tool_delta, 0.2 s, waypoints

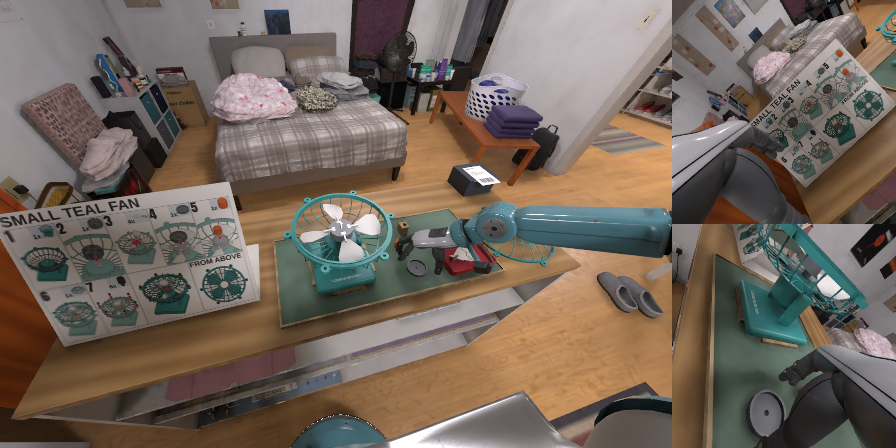R 224 509 350, 0 100 -1, -86 0 51, 86, tips 15 -5 125, 23 94 128, 6 99 125. L -467 232 25, 0 100 0, 25 0 -97, 96, tips 15 12 123, 21 -106 124, 4 -106 125. Base. Head -14 46. Camera 548, 0 72 70, 100 0 0

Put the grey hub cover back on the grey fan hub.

R501500503500500501501t500501500i500503499m500500500 L500500500 B500500500
